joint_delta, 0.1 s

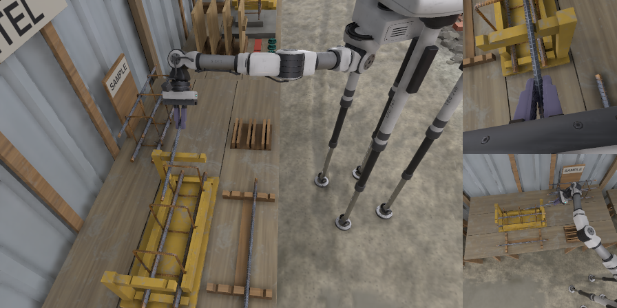R joints -26 108 105 55 105 93 -97, 948 119 181, 20 58 -79, 95 -32 0, 10. Torso joints 611. Base. Camera 881 903 873, -9 -66 -75, -98 21 -7

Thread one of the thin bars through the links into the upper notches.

R495488517469520473526490
